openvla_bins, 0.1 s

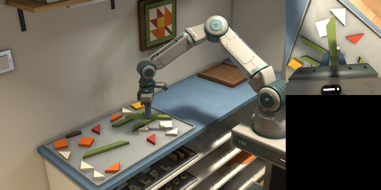R 25 89 1686, 5 90 44, -15 45 -88, 25. Base. Camera 918, -5 -90 -44

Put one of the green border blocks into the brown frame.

139 118 146 130 154 142 46 128 128 128
